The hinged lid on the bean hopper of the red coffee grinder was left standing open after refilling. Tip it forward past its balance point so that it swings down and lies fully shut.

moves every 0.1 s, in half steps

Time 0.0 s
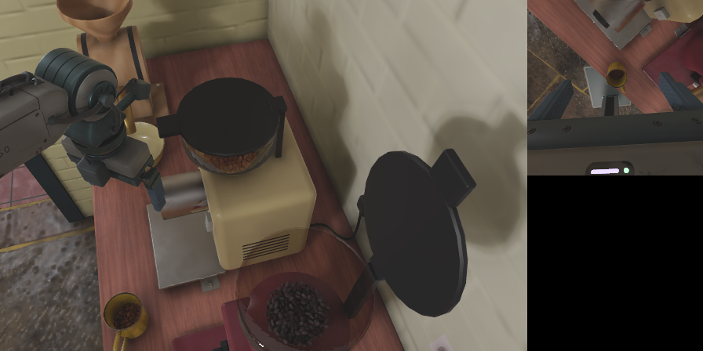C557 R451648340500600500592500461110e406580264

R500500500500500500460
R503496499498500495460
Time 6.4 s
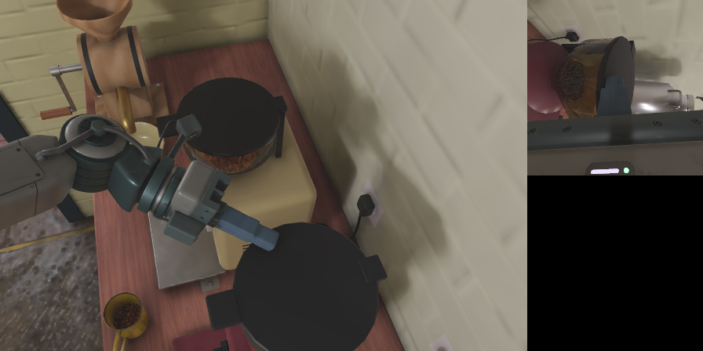C557 R508620305588536471534407488000e399576259

hold
hold
R497502501
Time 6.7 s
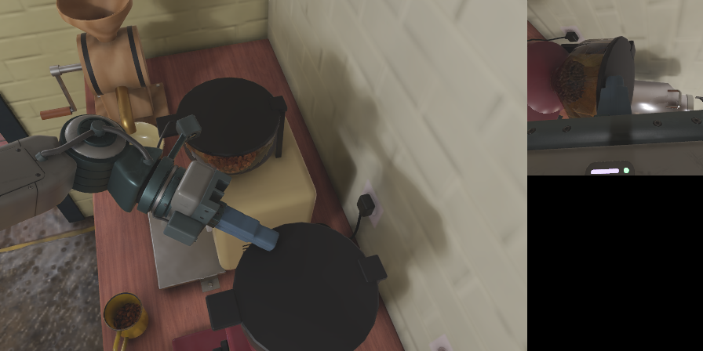C557 R508620305589536470534407488000e399576259

R493486501
R478456504
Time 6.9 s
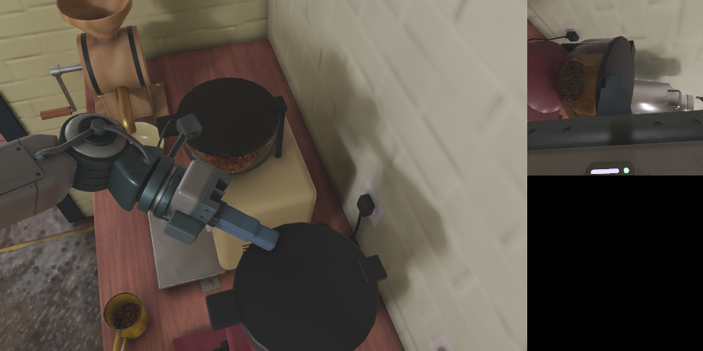C557 R508619305588537470535407488000e399576259

R462428508500500500540
R450418511500500500540
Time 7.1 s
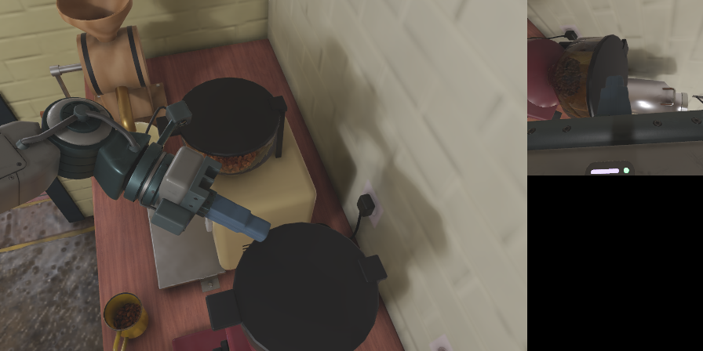C557 R504613306588537470535407488002e396575257

R444426514500500500540
R436432517500500500540
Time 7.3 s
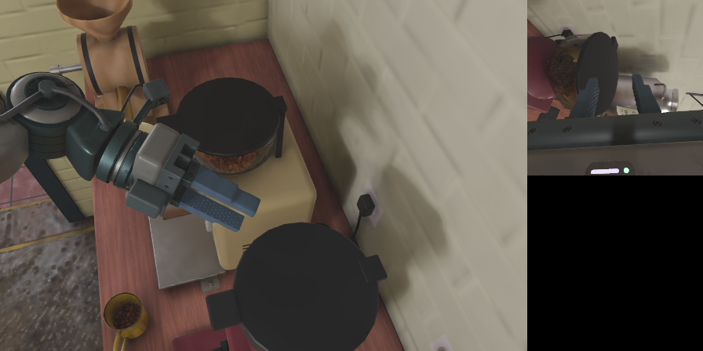C557 R499605307588537471535407488042e393574255

R434440516500500500540
R447456511500500500538
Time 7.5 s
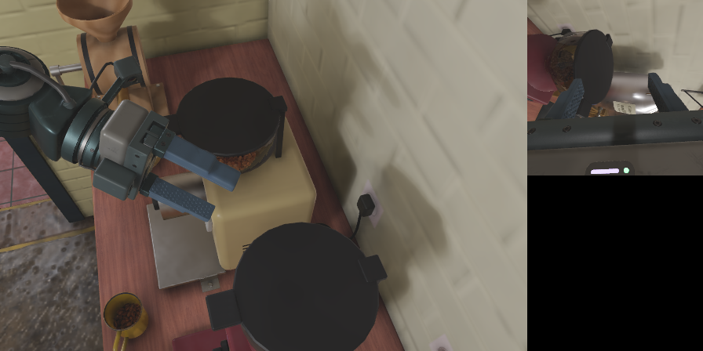C557 R492599309588537471535407488082e390573253

R465474507
R485490504
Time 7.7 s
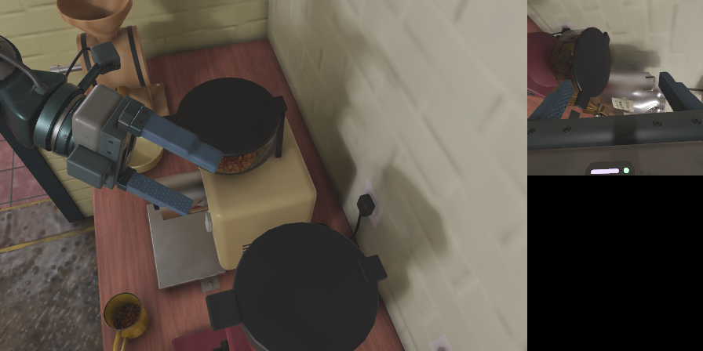C557 R488596310588537471535407488110e389573252

hold
hold
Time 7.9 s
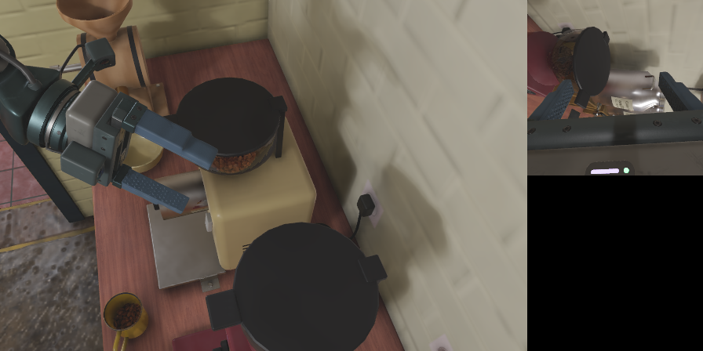C557 R487595310588537471535407488110e389573252

hold
R500500500
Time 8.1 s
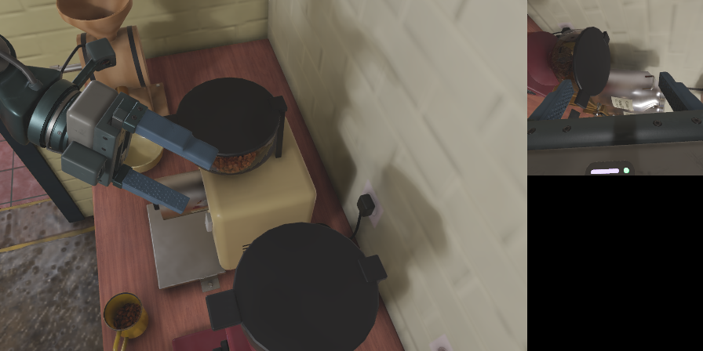C557 R487595310588537471535407488110e389573252

hold
hold
